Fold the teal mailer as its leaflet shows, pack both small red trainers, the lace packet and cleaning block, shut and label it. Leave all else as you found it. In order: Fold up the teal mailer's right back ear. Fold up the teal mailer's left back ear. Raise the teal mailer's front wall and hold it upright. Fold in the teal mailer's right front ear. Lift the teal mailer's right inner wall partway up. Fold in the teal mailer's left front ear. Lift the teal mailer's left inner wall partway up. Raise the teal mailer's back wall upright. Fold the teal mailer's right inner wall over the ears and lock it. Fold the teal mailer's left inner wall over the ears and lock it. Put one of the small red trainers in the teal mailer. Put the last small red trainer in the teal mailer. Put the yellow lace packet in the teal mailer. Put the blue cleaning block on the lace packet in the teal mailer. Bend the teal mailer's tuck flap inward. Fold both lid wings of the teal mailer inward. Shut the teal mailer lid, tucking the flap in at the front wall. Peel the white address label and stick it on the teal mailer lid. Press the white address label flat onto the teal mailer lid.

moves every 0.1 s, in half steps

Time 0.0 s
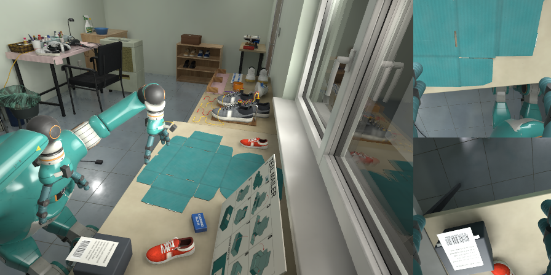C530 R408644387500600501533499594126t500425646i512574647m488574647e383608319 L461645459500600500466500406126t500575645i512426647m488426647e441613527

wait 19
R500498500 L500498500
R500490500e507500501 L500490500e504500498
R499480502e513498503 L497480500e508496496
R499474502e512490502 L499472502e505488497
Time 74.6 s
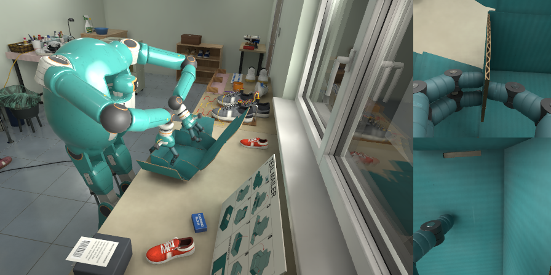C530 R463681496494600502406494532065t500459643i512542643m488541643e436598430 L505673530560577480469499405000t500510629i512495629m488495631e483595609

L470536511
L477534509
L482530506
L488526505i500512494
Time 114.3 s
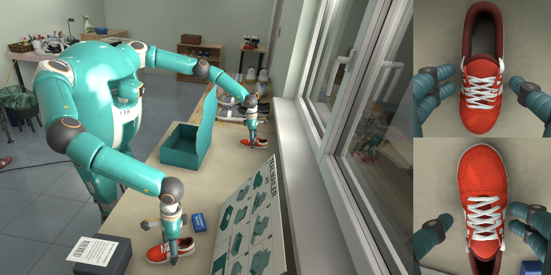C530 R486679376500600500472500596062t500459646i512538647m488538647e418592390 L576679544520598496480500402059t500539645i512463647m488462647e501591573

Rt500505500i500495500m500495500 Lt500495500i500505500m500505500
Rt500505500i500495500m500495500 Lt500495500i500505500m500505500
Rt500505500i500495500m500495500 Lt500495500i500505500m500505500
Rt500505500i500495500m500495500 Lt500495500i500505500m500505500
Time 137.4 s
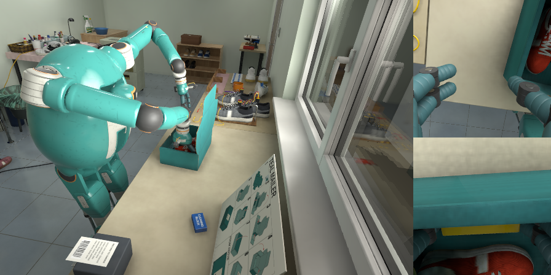C530 R483681502500600500403500526085t500446645i512548646m488549646e461597434 L483647572520598498492500400059t500538645i512463646m488462646e429555625

Rt500498500i500502500m500502500
Rt500497500i500503500m500504500
Rt500496500i500505500m500505500
Rt500492500i500512500m500512500
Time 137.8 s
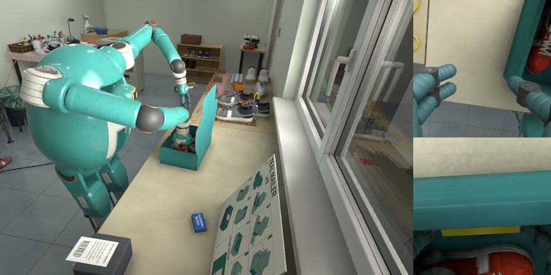C530 R484682502500600501403500526093t500442645i512551646m488551646e461597434 L483647572520598498492500400059t500538645i512463646m488462646e429555625

Rt500495500i500513500m500513500
Rt500498501i500512500m500512500
Rt500501500i500508499m500508499
Ri500501500
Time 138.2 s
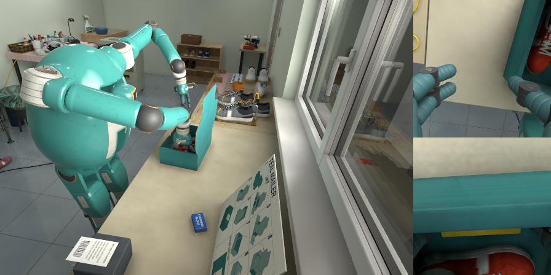C530 R483682502500600501403500526109t500438645i512565646m488564646e461598434 L483647572520598498492500400059t500538645i512463646m488462646e429555625

Ri500497500m500502500
R500494500t500502500i500498500
R500464500t500506501i500496501m500495501
R502428501t500509502i500494502m500491502
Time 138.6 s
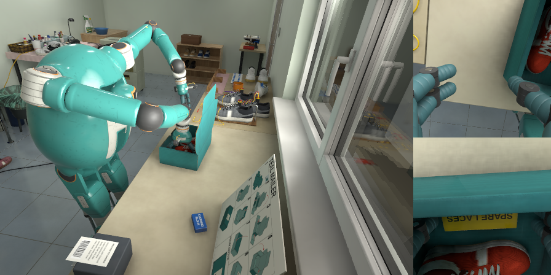C530 R483679502500600500403500526106t500440645i512563646m488565646e461596433 L483647572520598498492500400059t500538645i512463646m488462646e429555625

R502412501t500509502i500493502m500491502
R498412496t500499500i500496500m500496500
R485418477499506502500t500496499
R469426456499512502500t500496499i500499499m500499499e501448446
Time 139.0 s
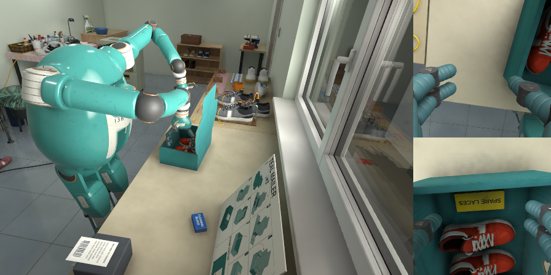C530 R481658499500600500404500529097t500443646i512557647m488557647e463585429 L483647572520598498492500400059t500538645i512463646m488462646e429555625

R462446431500520500500t500501499i500498499m500497499e494456424
R463466414500528500500t500500499i500501500m500501500
R474482404499532502500t500505500i500497500m500497500
R489490402499532502500t500501500i500499500m500499500
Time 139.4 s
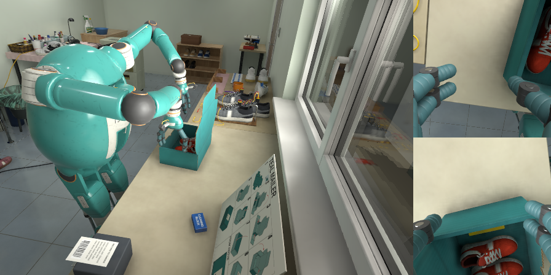C530 R475651480500600500412500547093t500446646i512555647m488555647e460578410 L483647572520598498492500400059t500538645i512463646m488462646e429555625

R506498400502532501500t500504500i500496500m500495500
R520502399500532500500t500499500i500499500m500499500
R530504400499532502500t500502500i500498500m500498500
R536504402499532502500t500498500i500501500m500501500e462490439
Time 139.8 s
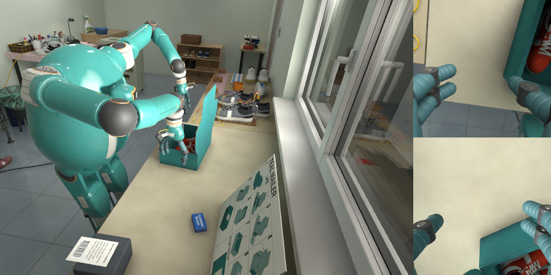C530 R480652458500600500426500567089t500447646i512553647m488553647e452577392 L483647572520598498492500400059t500538645i512463646m488462646e429555625

R539506405500532500500
R543506406500532500500
R545506407500532500500
R545504407500530500500
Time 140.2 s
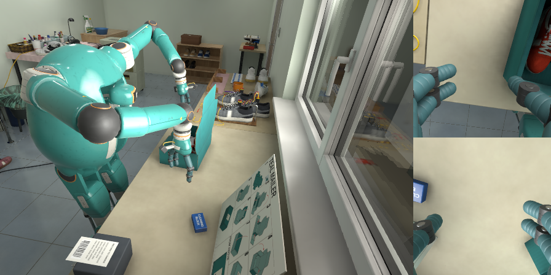C530 R489653438500600501444499583092t500445646i512554647m488554647e444577381 L483647572520598498492500400059t500538645i512463646m488462646e429555625

R545504407498530499500
R545506407498532499500
R545510407500532500500
R542516410500528500500e491504489
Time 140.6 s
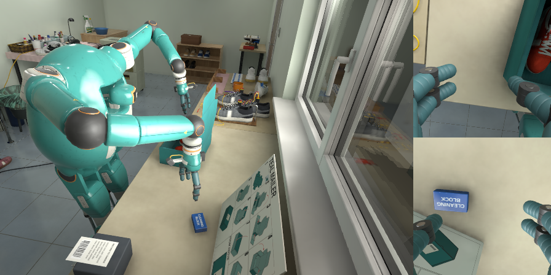C530 R499655418500600501464499593092t500445646i512554647m488554647e439578376 L483647572520598498492500400059t500538645i512463646m488462646e429555625

R540532416500518500500
R535542430498506499500
R518532460
R506514487
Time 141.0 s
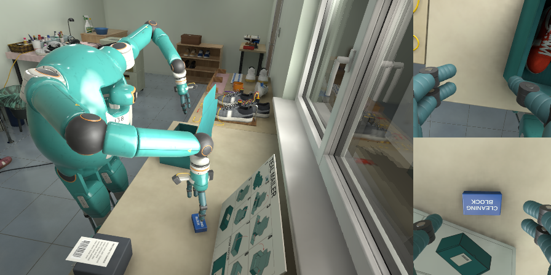C530 R505661406500600500469500595092t500445646i512554647m488554647e439581376 L483647572520598498492500400059t500538645i512463646m488462646e429555625

hold
hold
R500500500
hold
R504516501500504500500
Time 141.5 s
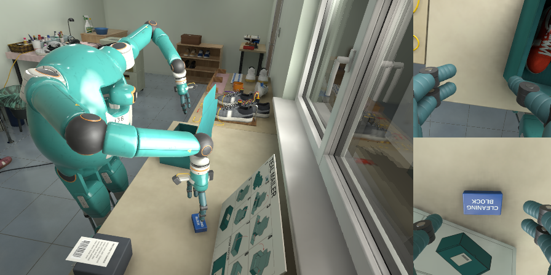C530 R505662406500600500469500595092t500445646i512554647m488554647e438581376 L483647572520598498492500400059t500538645i512463646m488462646e429555625

R515548504500510500500
R516572506500512500500
R513574503500508500500
R507564501
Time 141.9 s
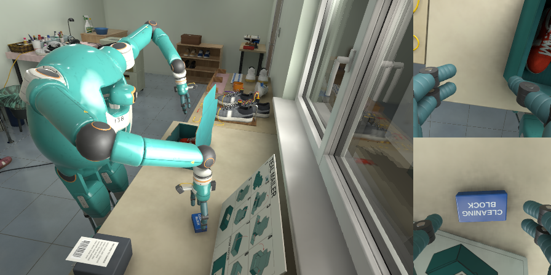C530 R507674407500600500475500597092t500445646i512554647m488554647e442589380 L483647572520598498492500400059t500538645i512463646m488462646e429555625

R502552501
R500534500
R500516500
hold
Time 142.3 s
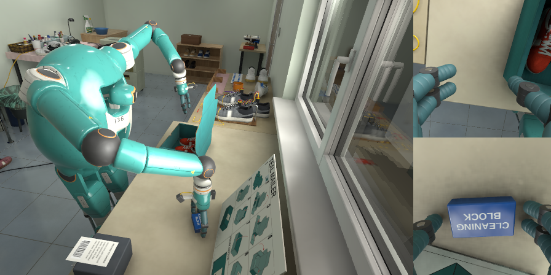C530 R508682407500600500476500597092t500445646i512554647m488554647e442594382 L483647572520598498492500400059t500538645i512463646m488462646e429555625

hold
hold
Rt500506500i500496500m500496500
hold
Ri500496500m500496500
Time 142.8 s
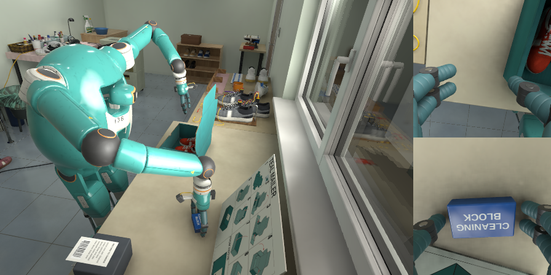C530 R507682407500600500476500597083t500450646i512551647m488550647e442594382 L483647572520598498492500400059t500538645i512463646m488462646e429555625

Ri500496500m500496500
Ri500496500m500496500
Rt500501500i500496500m500496500
Rt500502500i500495500m500496500
Rt500503500i500495500m500495500
Rt500503500i500495500m500495500
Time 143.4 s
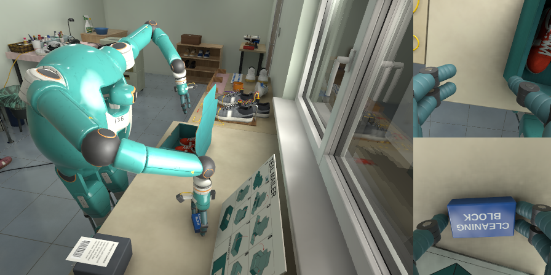C530 R507682407500600500476500597074t500453646i512544647m488544647e442594382 L483647572520598498492500400059t500538645i512463646m488462646e429555625

Rt500503500i500495500m500495500
Rt500503500i500495500m500495500
Rt500503500i500495500m500495500
Rt500499500i500495500m500495500
Rt500502500i500499500m500499500
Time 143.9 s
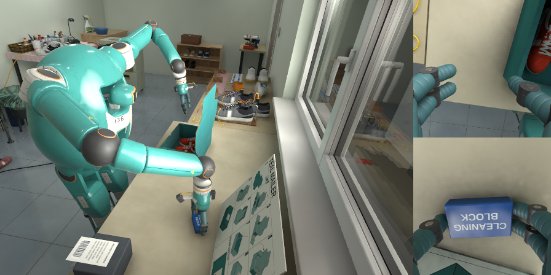C530 R507682407500600500476500597068t500454646i512539647m488539647e442594382 L483647572520598498492500400059t500538645i512463646m488462646e429555625

Rt500507499i500497499m500497499
Rt500511499i500495499m500495499
hold
Rt500510499i500492499m500492499
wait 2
R493474502e498476490
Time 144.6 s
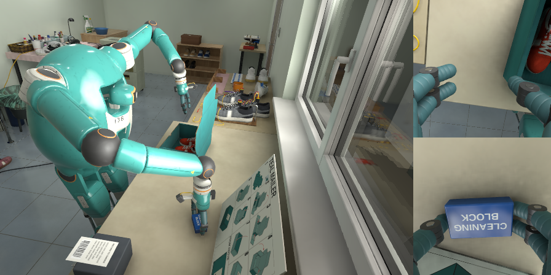C530 R507682407500600500476500597066t500456645i512539646m488539646e442594382 L483647572520598498492500400059t500538645i512463646m488462646e429555625

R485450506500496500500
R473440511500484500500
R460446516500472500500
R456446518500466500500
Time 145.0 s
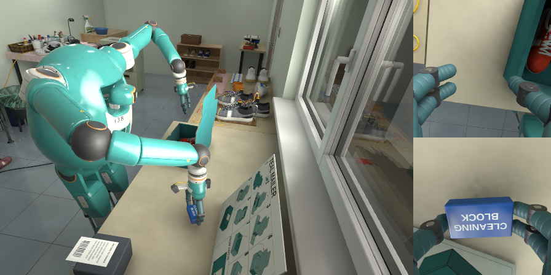C530 R502671409501600500465500594066t500456645i512539646m488539646e439586377 L483647572520598498492500400059t500538645i512463646m488462646e429555625

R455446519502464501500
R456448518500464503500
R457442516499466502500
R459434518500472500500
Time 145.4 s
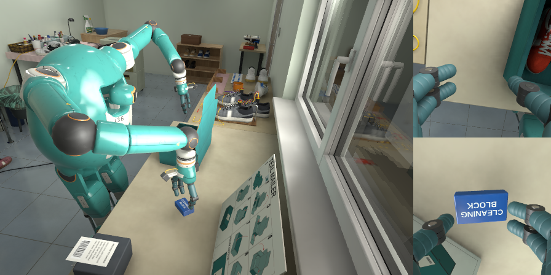C530 R493659413500600499442501581055t500462645i512534646m488534646e433578371 L483647572520598498492500400059t500538645i512463646m488462646e429555625

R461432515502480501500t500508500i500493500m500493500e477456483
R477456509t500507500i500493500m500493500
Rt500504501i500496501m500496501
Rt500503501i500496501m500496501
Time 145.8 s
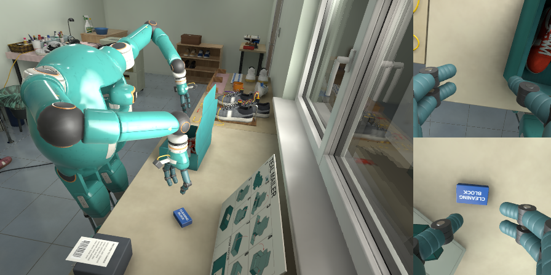C530 R487649415500600500435500576041t500470644i512528646m488528646e430572369 L483647572520598498492500400059t500538645i512463646m488462646e429555625

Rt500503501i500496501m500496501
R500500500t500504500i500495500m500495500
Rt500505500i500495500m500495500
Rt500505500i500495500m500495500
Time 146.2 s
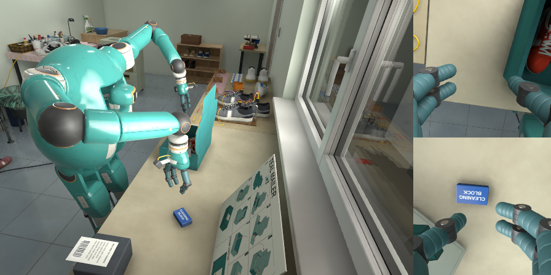C530 R487649415500600500435500576031t500474645i512523647m488522647e430572369 L483647572520598498492500400059t500538645i512463646m488462646e429555625

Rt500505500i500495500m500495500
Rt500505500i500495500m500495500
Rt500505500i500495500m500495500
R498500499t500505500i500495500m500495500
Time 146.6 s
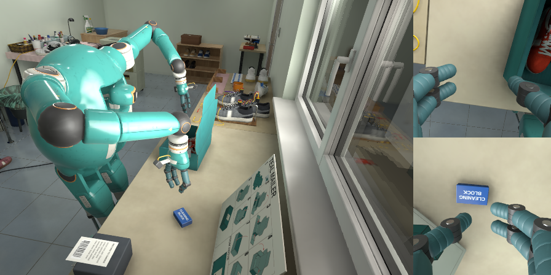C530 R487650415500600500435500576020t500480645i512517647m488517647e430572369 L483647572520598498492500400059t500538645i512463646m488462646e429555625

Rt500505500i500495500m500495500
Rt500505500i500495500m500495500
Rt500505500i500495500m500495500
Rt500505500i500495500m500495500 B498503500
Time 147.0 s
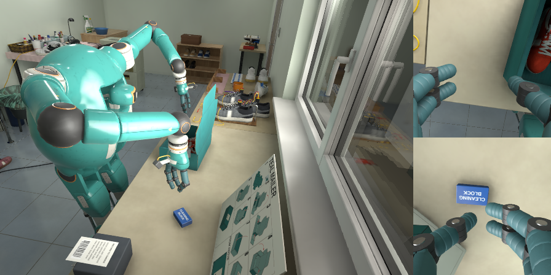C530 R487650415500600500435500576008t500486645i512511647m488511647e430572369 L483647572520598498492500400059t500538645i512463646m488462646e429555625

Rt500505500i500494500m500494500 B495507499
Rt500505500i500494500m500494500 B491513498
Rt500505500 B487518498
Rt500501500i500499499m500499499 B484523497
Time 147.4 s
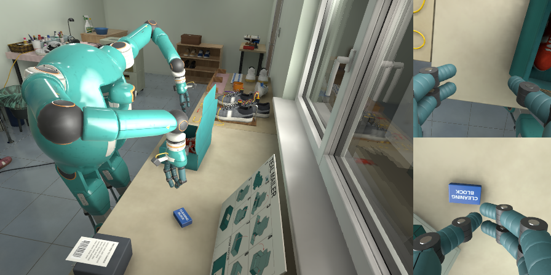C530 R485650419500600500435500576000t500492645i512505647m488505647e427572374 L481647577520598498492500400059t500538645i512463646m488462646e427555630

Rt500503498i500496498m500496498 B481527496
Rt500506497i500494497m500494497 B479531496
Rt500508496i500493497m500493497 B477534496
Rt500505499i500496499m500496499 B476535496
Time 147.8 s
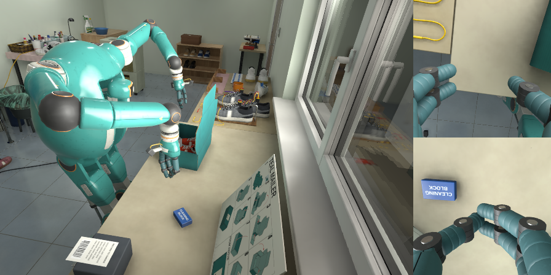C530 R478650433500600500436500577000t500494644i512502646m488502646e420572388 L476647591520598498490500400059t500538645i512463646m488462646e423555644

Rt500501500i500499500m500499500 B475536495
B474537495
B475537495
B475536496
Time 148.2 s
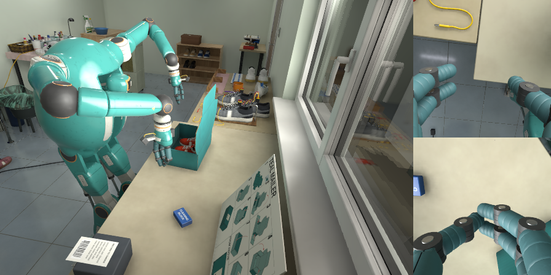C530 R470650449500600500437500578000t500494645i512503646m488503646e411572406 L470647607520598497489500401059t500538645i512463646m488462646e418555662

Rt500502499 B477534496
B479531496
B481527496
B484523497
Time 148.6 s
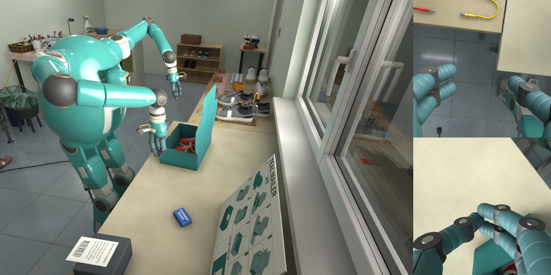C530 R464649463500600500438500579000t500494645i512503646m488503646e404572420 L466647620520598497488499401059t500538645i512463646m488462646e414555677

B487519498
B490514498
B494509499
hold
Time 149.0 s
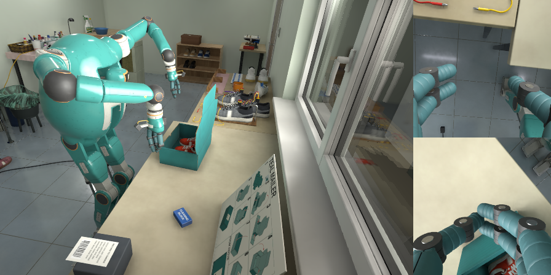C530 R460649471500600500439500579000t500494645i512503646m488503646e400572428 L463647629520598497487499401059t500538645i512463646m488462646e412555684

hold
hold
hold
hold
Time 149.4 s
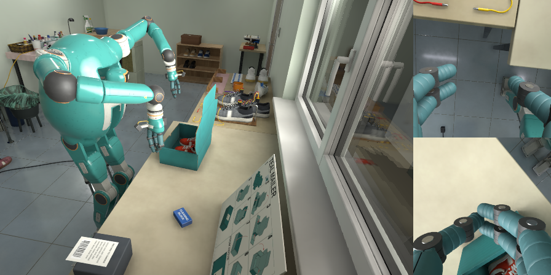C530 R460650471500600500439500579000t500494645i512503646m488503646e401572428 L463647628520598497487500401059t500538645i512463646m488462646e412555684

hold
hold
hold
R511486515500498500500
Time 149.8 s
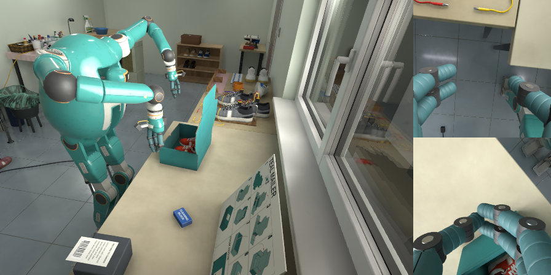C530 R460649471500600500439500579000t500494645i512503646m488503646e400572428 L463647628520598497487500401059t500538645i512463646m488462646e412555684

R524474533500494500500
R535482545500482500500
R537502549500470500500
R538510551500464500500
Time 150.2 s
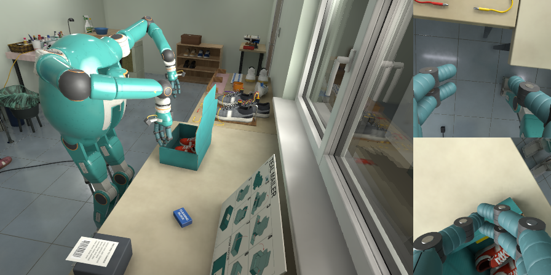C530 R467647481500600500427500568000t500494645i512503646m488503646e408573433 L463647629520598497487500401059t500538645i512463646m488462646e412555684

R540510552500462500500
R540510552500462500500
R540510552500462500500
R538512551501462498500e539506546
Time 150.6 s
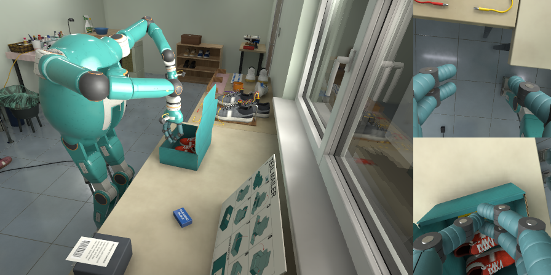C530 R475649491499600500412499548000t500494645i512503646m488503646e418576443 L463647628520598497487500401059t500538645i512463646m488462646e412555684

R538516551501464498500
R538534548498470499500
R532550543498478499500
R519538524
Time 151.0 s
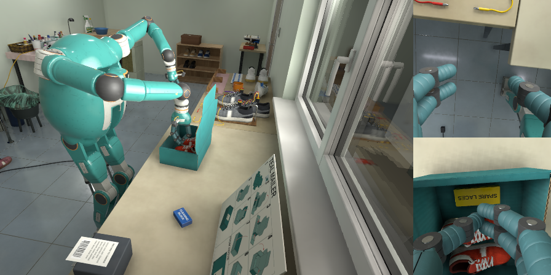C530 R483657502500600500403500526000t500494645i512503646m488503646e426581454 L463647629520598497487500401059t500538645i512463646m488462646e412555684

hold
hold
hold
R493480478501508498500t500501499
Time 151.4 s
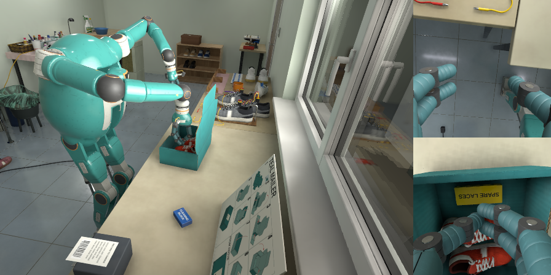C530 R483657502500600500404500526000t500494645i512503646m488503646e426582455 L463647628520598497487500401059t500538645i512463646m488462646e412555684

R486464454501516498500t500493501i500508501m500508501
R486466446501526496500t500477502i500525502m500525502
R486484454501534496500t500473501i500529501m500529501
R489494457501538496500t500472500i500530500m500530500
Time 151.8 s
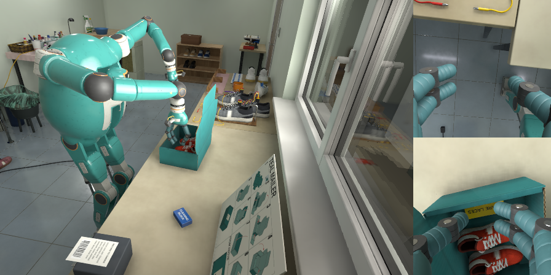C530 R480651491503600500411503546037t500471647i512526648m488526648e420578446 L463647628520598497487500401059t500538645i512463646m488462646e412555684

R491496455500538494500i500520499m500520499
R493498455500538494500
R493498455501538493500e475490474
R496500455502538494500e475490474
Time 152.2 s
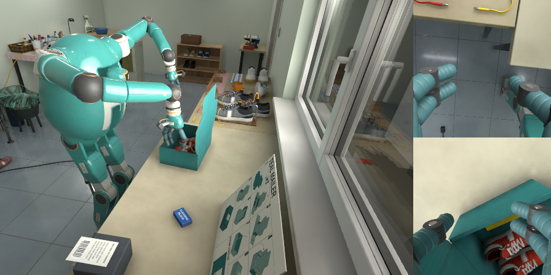C530 R479651481508600499428506569065t500459646i512541647m488541647e415577439 L463647628520598497487500401059t500538645i512463646m488462646e412555684

R498500456502538494500
R499504455501538496500
R502502454500538494500
R502504454500538494500
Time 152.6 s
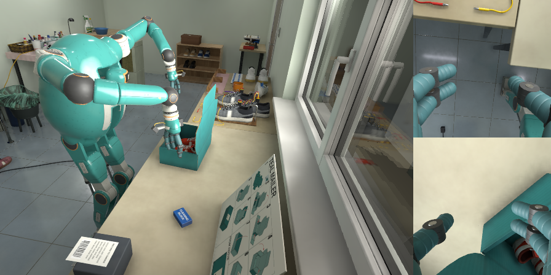C530 R479652471511599497451508587066t500458646i512541647m488541647e410576435 L463647628520598497487500401059t500538645i512463646m488462646e412555684

R502504454501538493500
R503504456501538493500
R505504457500538494500
R506504455501538496500
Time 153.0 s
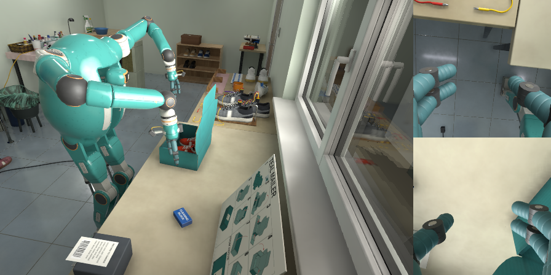C530 R480652462515599494478509597066t500458646i512541647m488541647e406577432 L463647628520598497487500401059t500538645i512463646m488462646e412555684

R506504455502538494500
R506506455501538493500
R506506455500538494500e494496495
R508504457500538494500
